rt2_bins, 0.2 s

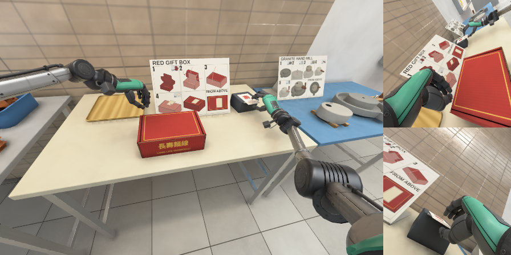R 738 -506 84, 86 10 -50, 49 5 87, 30, tips 15 24 124, 21 69 125, 4 69 125, -12 70 122, -27 72 109. L 657 59 167, 15 -20 -97, -56 79 -25, 1, tips 15 -41 122, 21 -55 124, 4 -57 125, -12 -59 122, -28 -61 109. Base. Head -12 32. Camera 160 -19 468, 73 -18 -66, -21 -98 3

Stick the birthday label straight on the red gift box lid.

0 128 128 128 128 128 128 177 128 128 128 128 128 128 128 128 128 128 128 128 128 128 128 128 128 128 128 128 128 234 128 131 129 128 126 129 128 127 129 128 128 128 128 128 128 128 128 128 128 128
